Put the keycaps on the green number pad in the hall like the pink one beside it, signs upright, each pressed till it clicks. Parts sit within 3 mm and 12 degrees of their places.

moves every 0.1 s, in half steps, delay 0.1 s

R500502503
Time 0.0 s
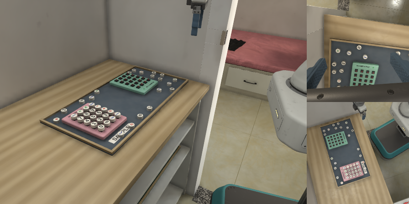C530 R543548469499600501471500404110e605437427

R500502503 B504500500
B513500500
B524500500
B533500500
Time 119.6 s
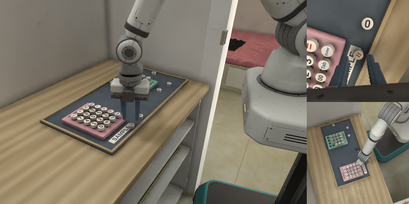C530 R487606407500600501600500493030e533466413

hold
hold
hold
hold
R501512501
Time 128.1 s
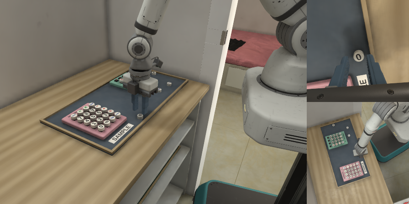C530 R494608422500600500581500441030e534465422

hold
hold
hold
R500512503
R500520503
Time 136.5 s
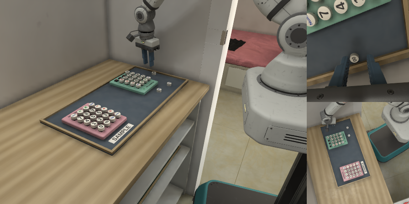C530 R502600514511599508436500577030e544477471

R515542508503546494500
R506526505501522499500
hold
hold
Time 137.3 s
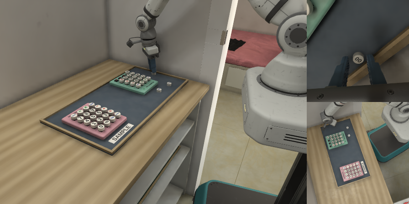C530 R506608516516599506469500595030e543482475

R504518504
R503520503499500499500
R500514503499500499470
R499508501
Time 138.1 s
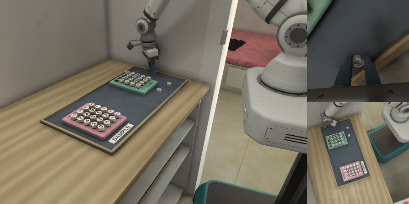C530 R506611516517598505469500595019e542485476

R501498501
R497478500
R491454498
R472436486
R450436471
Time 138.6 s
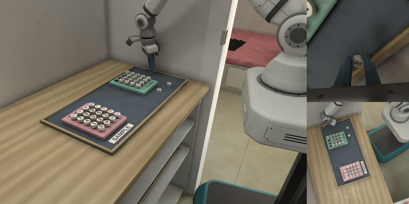C530 R505605515517598505469500595019e543482474

R420446455
R398462443
R390486436500500500500
R393506439
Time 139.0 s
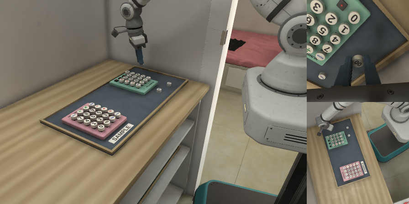C530 R488595506517598505469500595019e539478466

R415516451
R440514465
R471508485
R490504496
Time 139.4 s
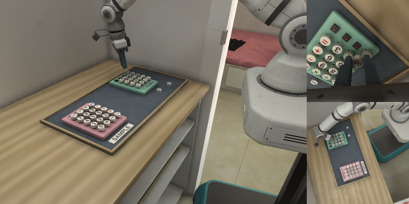C530 R472596496517598505469500595019e530486460

hold
hold
hold
R500526503
R500548503
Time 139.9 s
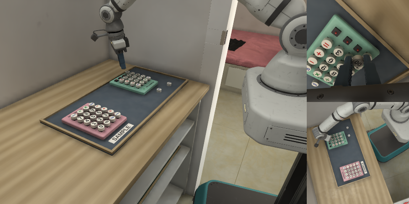C530 R472597496517598505469500595019e529487460

R501552501
R500532500
R501514501
R501508501500500500510
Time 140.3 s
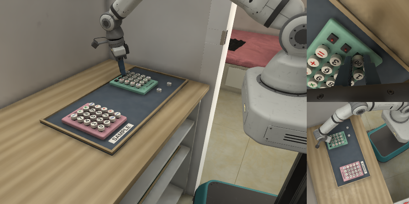C530 R472604496517598505469500595019e527491461

R500506503500500500509
hold
hold
R501500501499500504500
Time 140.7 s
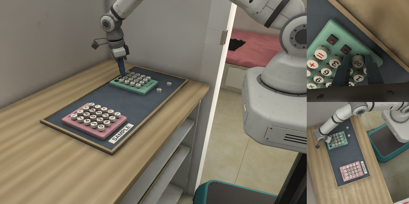C530 R472605496517598505469500595028e527492461

R504490501494500519500
R507480504489500533480
R506482505492500527500
hold
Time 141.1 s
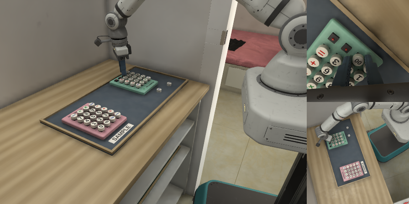C530 R472603496505600502469500595019e531486462

R497504500499500501500
hold
R503512503
R501524501
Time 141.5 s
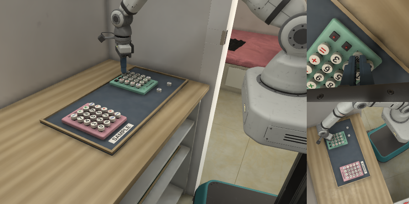C530 R472602496500600500469500595006e533484463

R500538500
R500538500
R500540503
hold
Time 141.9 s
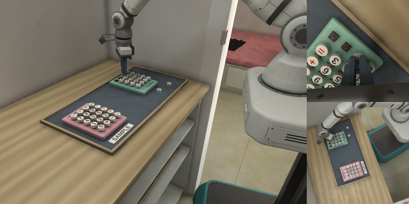C530 R473604496499600501469499595006e532486463

hold
R500510503
R503482500499500499524
R518472492
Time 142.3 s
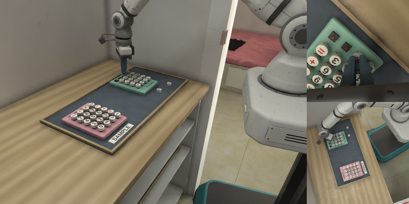C530 R473604496500600500469500595006e532485463

R540468477500502500500
R567480461500504500500
R581486452500504500500
R592492446500504500500
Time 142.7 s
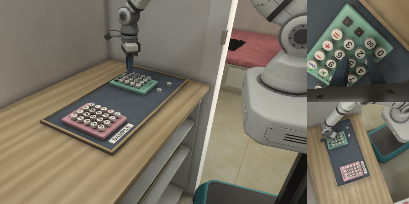C530 R482599491500600500471500596030e536477460

R595496443500504500500
R593506444
R592514446499504499500
R578528455499504499500
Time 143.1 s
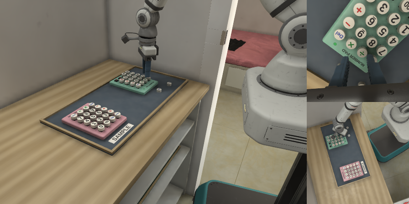C530 R500599479500600500473499596030e544465455

R560542466499504499500
R534548480
R516542491500502500500
R504526498
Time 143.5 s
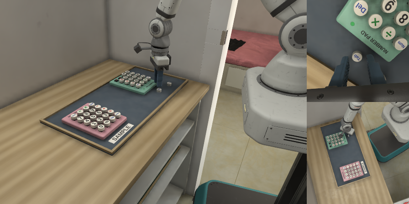C530 R511606472500600500475500597030e545464455

hold
hold
hold
R501510501
R501518501
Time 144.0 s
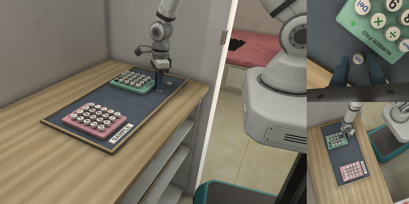C530 R511608472500600500475500597030e544466455

R500522503
R500516503
R500510503
hold
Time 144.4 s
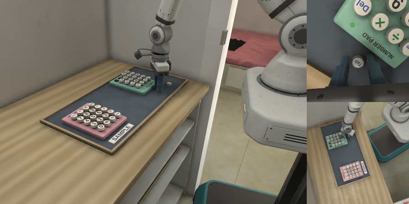C530 R511611472500600500475500597030e542468456

hold
R501502501500500500470
hold
hold
hold
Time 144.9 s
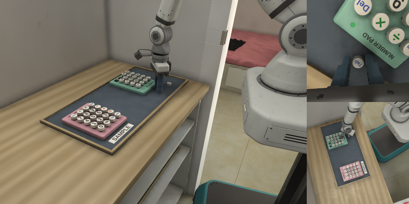C530 R511611472500600500475500597021e542468456

R500498503
R499478504
R492454506
R474438514
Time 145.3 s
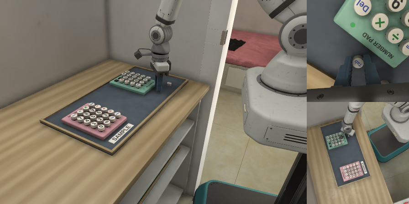C530 R511610472500600500475500597019e543467456

R452436521499498499500
R425446532
R406460542500498500500
R396480547
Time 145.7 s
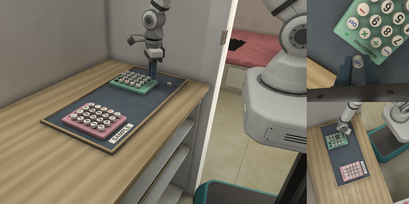C530 R502597476501600500475500597019e546462453

R395498545500498500500
R395512545
R399516544
R420516535500498503500
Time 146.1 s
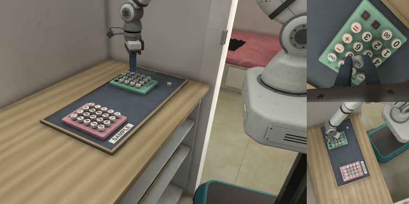C530 R481595485501600500474500596019e538472456

R443512524
R472508513
hold
hold
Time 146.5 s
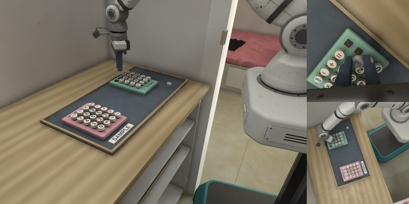C530 R468597490500600500473500596019e532481458

hold
R500526503
R500548503
R501550501
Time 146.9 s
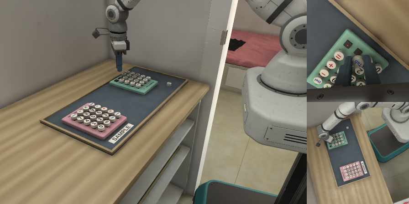C530 R468598490500600500473500596019e532482458

R501532501
R501514501
R501508501500500500510
R500506503499500499509
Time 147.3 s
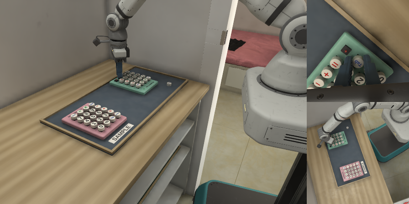C530 R468605490500600500473500596019e530486459

hold
hold
R501500501
R506488503
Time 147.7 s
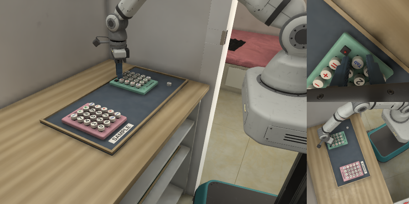C530 R468605490500600499473501596028e529486460

R507480504500500500480
R506482503
hold
hold
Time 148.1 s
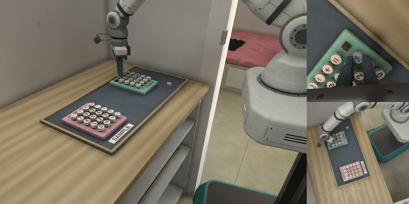C530 R469602490500600500473500596010e531484459

R500504503
R500514503
R500526503
R501536501
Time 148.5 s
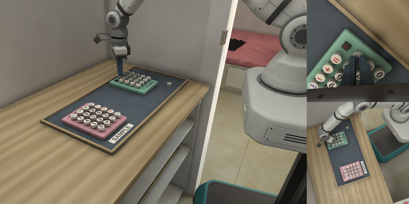C530 R469603490500600500473500596006e531484459

R501538501
R501540501
hold
hold
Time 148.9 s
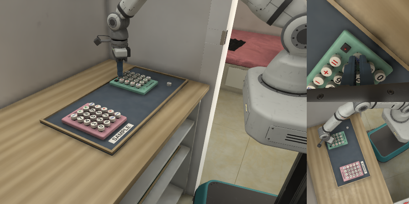C530 R469604490499600500473500596006e530486460

R501510501
R506482503499500499524
R527470500500504500500
R555466498501508501500
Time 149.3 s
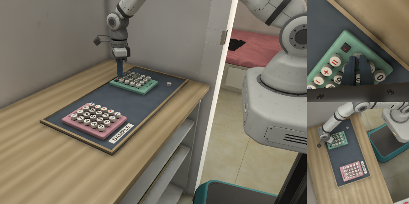C530 R469604490500600499473501596006e531485460

R591478498500514500500
R613484500499516499500
R630490499500518500500
R633496496500518500500
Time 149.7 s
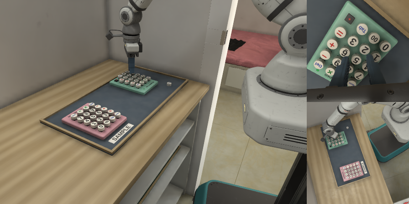C530 R485598490500600500481500598030e539473459

R630506496499518499500
R626516498499518499500
R607530497500518497500
R583544497501518499500
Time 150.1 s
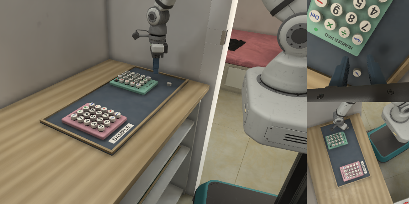C530 R511599489499600500493500600030e551463461

R548548500500514500500
R523544502500508500500
R509526502
R501512501
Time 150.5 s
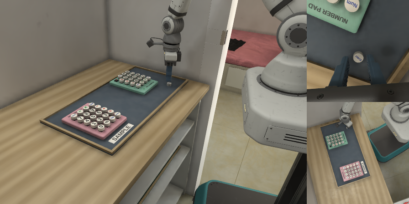C530 R523607488500600500503500600030e552465466

hold
hold
R500510503
R499518504
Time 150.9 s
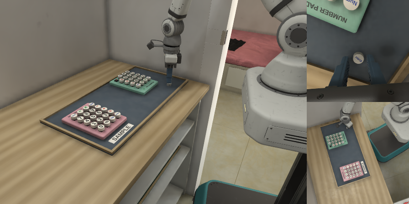C530 R523608488500600500503500600030e552466466

R500522503
R500518503
hold
hold
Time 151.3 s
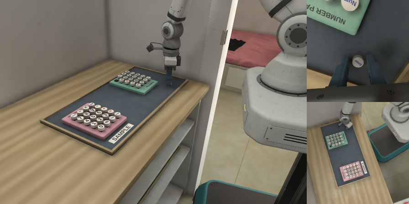C530 R523611488500600500503500600030e550468467

hold
R500502503499500499470
hold
hold
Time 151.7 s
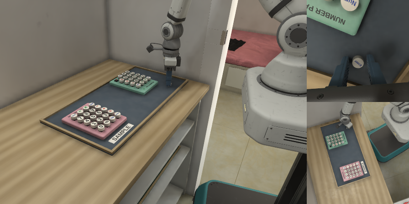C530 R523611488500600500503500600030e550468468

hold
hold
hold
R499490501
R496466502500498500500
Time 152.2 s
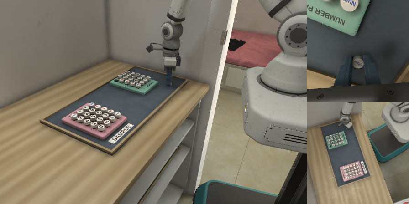C530 R523611488501600500503500600019e550468468

R483444501500494500500
R460434499500490500500
R433440496500486500500
R406450494500484500500
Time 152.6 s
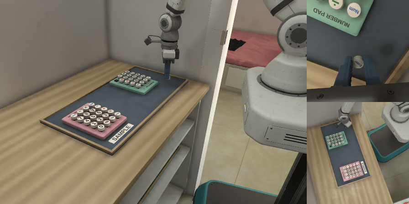C530 R519602488501600500499500600019e553462463

R392466494499484501500
R385484493499484501500
R385498493499484501500
R385508493500484500500
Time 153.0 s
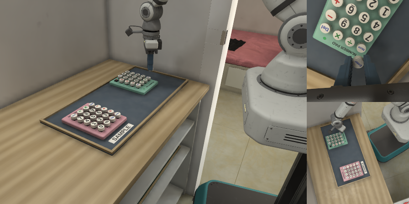C530 R499593486501600500488500599019e547464457

R386512495500484500500
R388518493499484501500
R401518494500486503500
R426516495500490503500
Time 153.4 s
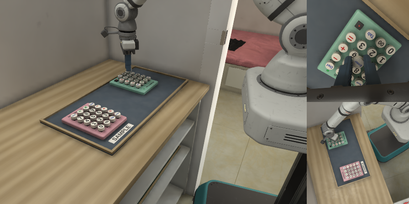C530 R476595485501600500477501597019e536474456

R456510498501494501500
R483506501
R496504502
R500502503499500501500
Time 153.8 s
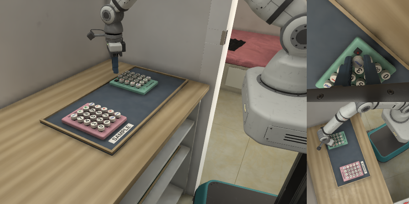C530 R465597484501600500472500596019e530481455

hold
hold
R501524501500498500500
R500546500
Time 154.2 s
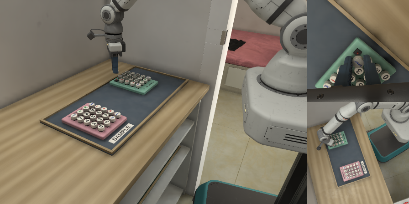C530 R465597484500600500472500596019e530481455

R500550500
R500532500
R501514501
R501508501500500500510
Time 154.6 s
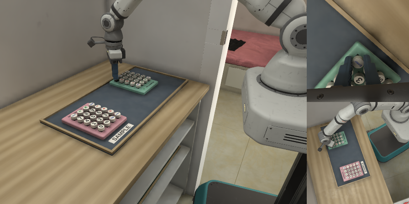C530 R464604484500600500471500596019e528486456

R500506503500500500509
hold
hold
R503498503
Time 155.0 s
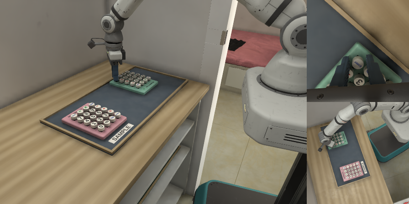C530 R464605484500600500471500596028e527486456

R506488503
R507480504
R506484503
R503494503
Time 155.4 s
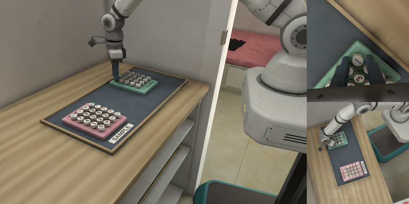C530 R465603484500600500471500596028e529484456

hold
R501502501500500500480
hold
hold
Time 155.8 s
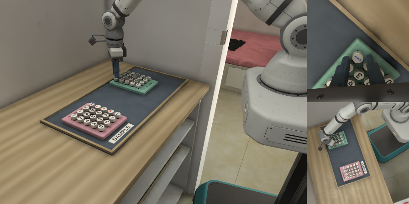C530 R466602484500600500471500596028e529484456

R500502503
hold
hold
R501504501
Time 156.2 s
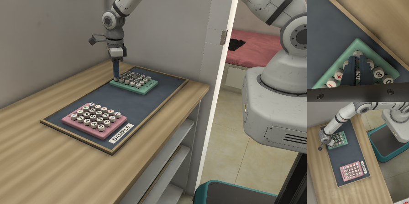C530 R466602484500600500471500596006e529484456

R501514501
R501526501
R500534503
R499536501
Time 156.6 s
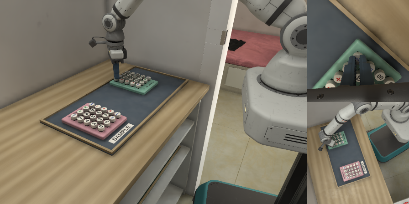C530 R466604484500600500471500596006e528485456

R500538503
hold
R500540503
hold
hold
